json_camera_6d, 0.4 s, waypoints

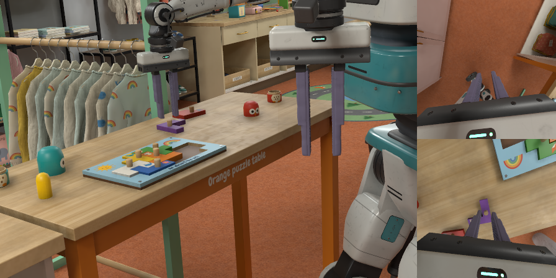R -108 -71 1643, 7 96 28, -91 17 -37, 29. L 158 9 858, 7 96 28, -98 1 21, 29. Camera 430, -7 -96 -28
{"right": {"position": [-0.108, -0.071, 1.643], "rotation": [0.403, 0.228, -0.886, -0.913, 0.174, -0.370], "gripper": 0.029}, "left": {"position": [0.158, 0.009, 0.858], "rotation": [-0.200, 0.287, -0.937, -0.977, 0.009, 0.212], "gripper": 0.029}}

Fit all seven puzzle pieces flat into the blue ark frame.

{"right": {"position": [-0.106, -0.048, 1.649], "rotation": [0.403, 0.229, -0.886, -0.913, 0.174, -0.370], "gripper": 0.029}, "left": {"position": [0.158, 0.009, 0.858], "rotation": [-0.199, 0.287, -0.937, -0.978, 0.010, 0.210], "gripper": 0.029}}
